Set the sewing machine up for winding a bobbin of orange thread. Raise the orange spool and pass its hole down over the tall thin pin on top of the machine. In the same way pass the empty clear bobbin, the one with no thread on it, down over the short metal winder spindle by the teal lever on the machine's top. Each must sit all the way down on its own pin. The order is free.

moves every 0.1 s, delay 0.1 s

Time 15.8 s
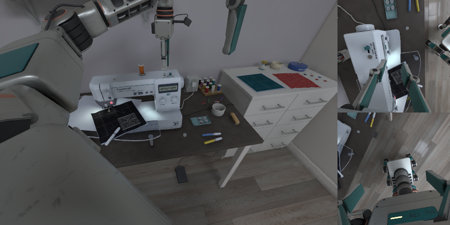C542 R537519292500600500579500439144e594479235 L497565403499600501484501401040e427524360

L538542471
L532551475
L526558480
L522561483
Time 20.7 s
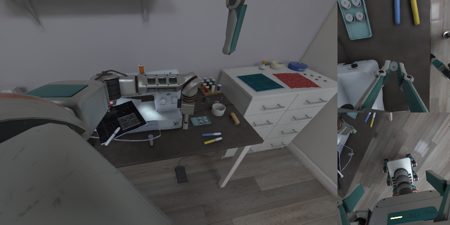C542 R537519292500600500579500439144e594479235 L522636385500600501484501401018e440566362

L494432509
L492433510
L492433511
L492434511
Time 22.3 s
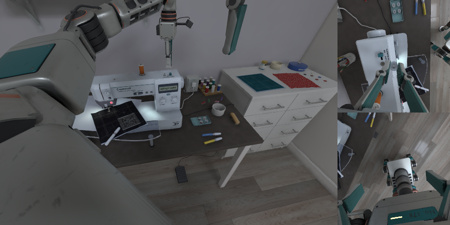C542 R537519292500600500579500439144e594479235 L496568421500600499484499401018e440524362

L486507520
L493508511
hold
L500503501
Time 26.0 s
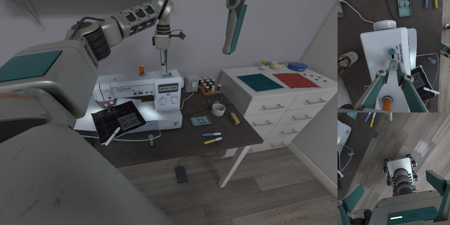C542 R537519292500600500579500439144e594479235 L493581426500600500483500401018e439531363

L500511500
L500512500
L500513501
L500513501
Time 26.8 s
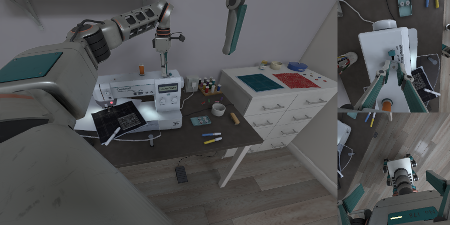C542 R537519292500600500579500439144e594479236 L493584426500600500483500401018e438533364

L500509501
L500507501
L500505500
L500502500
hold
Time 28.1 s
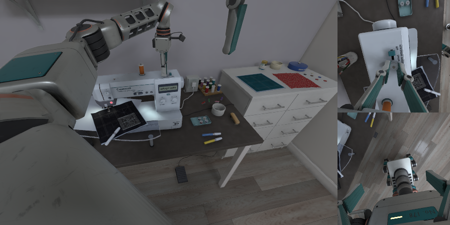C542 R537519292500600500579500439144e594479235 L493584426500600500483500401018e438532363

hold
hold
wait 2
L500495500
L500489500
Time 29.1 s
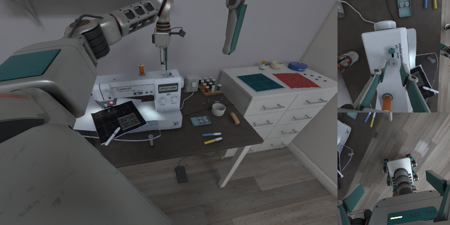C542 R537519292500600500579500439144e594479235 L493575425500600500483500401035e438527362

L489460469
L489468469
L492478475
L495485482
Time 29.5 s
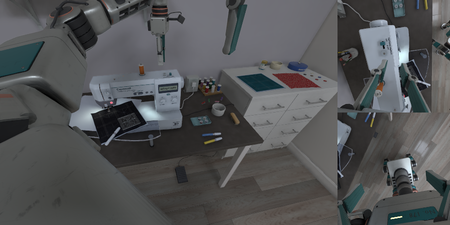C542 R537519292500600500579500439144e594479235 L489562415500600501483501401035e429521360

L497492490
hold
hold
hold
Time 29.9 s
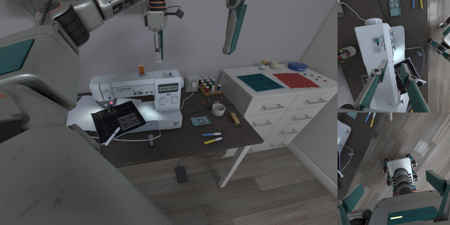C542 R537519292500600500579500439144e594479235 L488559412500600501483501401035e427520359

hold
hold
hold
hold
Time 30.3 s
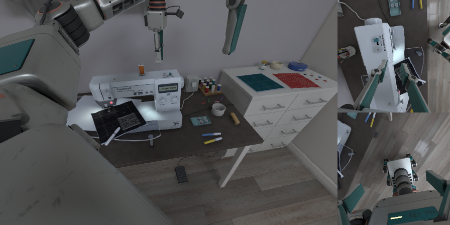C542 R537519292500600500579500439144e594479235 L488559412500600500483500401035e427520359

hold
hold
hold
hold
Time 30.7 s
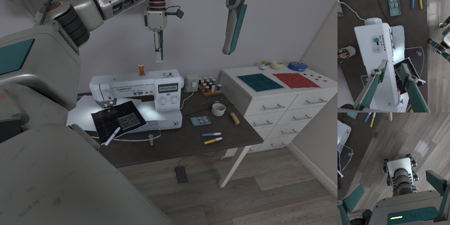C542 R537519292500600500579500439144e594479235 L488559412500600500483500401035e427520359

done
